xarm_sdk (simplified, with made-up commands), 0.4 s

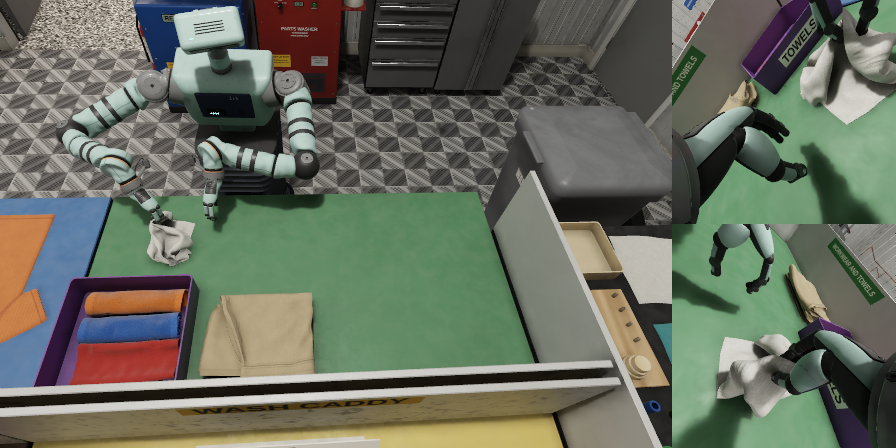R 517 -188 886, 1 1 -100, 72 69 2, 1, tips 12 35 103, 18 47 104, 3 49 104. L 479 -19 873, 0 0 -100, -100 6 1, 44, tips 13 -11 105, 18 -68 105, 3 -68 106. Base. Camera 1296 312 1953, -58 5 -81, 2 100 5
right.set_servo_cartesian([517.4, -188.1, 886.0, 178.8, 0.0, 133.8])
right.set_gripper_position(10)
right.move_thumb(12.4, 34.7, 102.5)
right.move_index(17.8, 47.3, 104.4)
right.move_middle(3.5, 49.2, 104.2)
left.set_servo_cartesian([478.8, -19.0, 873.0, 179.7, 0.3, -93.2])
left.set_gripper_position(465)
left.move_thumb(13.0, -11.1, 104.6)
left.move_index(17.8, -68.0, 105.2)
left.move_middle(3.3, -67.6, 105.6)
base.move(0.0, 0.0, 0.0)

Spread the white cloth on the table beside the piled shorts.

right.set_servo_cartesian([520.0, -204.0, 870.4, 174.7, -0.4, 139.7])
right.set_gripper_position(1)
right.move_thumb(13.8, 39.5, 101.2)
right.move_index(17.3, 43.5, 103.3)
right.move_middle(3.5, 47.4, 103.3)
left.set_servo_cartesian([486.2, -52.7, 865.1, 179.7, 0.2, -96.8])
left.set_gripper_position(463)
left.move_thumb(13.1, -10.9, 104.6)
left.move_index(17.8, -68.2, 105.2)
left.move_middle(3.3, -67.7, 105.6)
base.move(0.0, -0.1, 0.0)
